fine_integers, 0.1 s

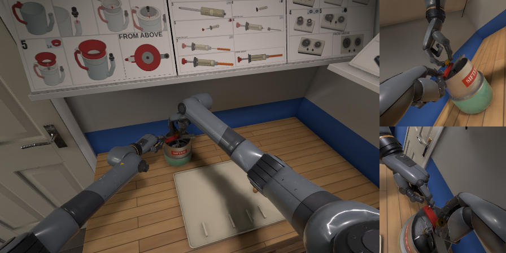R 740 -176 174, 0 1 -100, 80 60 1, 16, tips 17 31 123, 25 65 125, 6 63 124, -13 42 57. L 722 -72 120, 32 -34 -88, -61 64 -47, 0, tips 35 -77 94, 29 -110 121, 6 -40 65, -13 -37 60. Base. Camera 146 -27 743, 71 -25 -66, -33 -94 0
74018,-17640,17430,-14036,-28015,-196,1639,1667,3118,12303,2514,6494,12453,560,6319,12416,-1347,4192,5684,72192,-7167,11958,-10756,26799,-6667,0,3500,-7708,9412,2950,-10989,12107,560,-4044,6455,-1299,-3726,5954,0,0,0

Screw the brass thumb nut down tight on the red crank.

74305,-17570,17335,-19680,-24414,-208,163,1795,4489,11914,2420,5751,12242,560,5687,12188,-1326,4119,5733,72198,-6956,10918,-10863,26978,-6191,0,3534,-7735,9450,2850,-9789,12407,560,-4020,6459,-1278,-3749,5976,0,-1,3
